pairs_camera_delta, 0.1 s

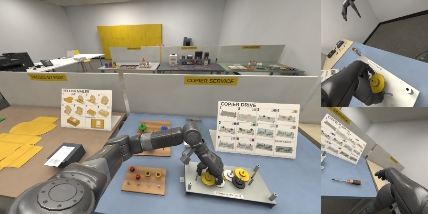R 577 335 169, 26 59 77, 51 -76 40, 96, tips 15 -12 123, 21 106 124, 4 106 125, -13 107 122, -28 104 102. L 207 305 512, 3 85 53, -84 -27 47, 38, tips 15 -10 124, 15 -83 125, 6 -44 73, -10 -40 65, -22 -40 58. Base. Head 38 30. Camera 609, -2 -85 -52

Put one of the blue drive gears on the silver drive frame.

R: position x=+0 y=+0 z=+0 rotation rx=-0.1 ry=+0.0 rz=+0.0 thumb thumb_x=+0 thumb_y=+0 thumb_z=+0 ring ring_x=+0 ring_y=+0 ring_z=+0 | L: position x=+0 y=-7 z=-4 grip=+1 thumb thumb_x=+0 thumb_y=+0 thumb_z=+0 index index_x=+0 index_y=-1 index_z=+0 middle middle_x=+0 middle_y=+0 middle_z=+0 ring ring_x=+0 ring_y=+0 ring_z=+1 little little_x=+0 little_y=+0 little_z=+1
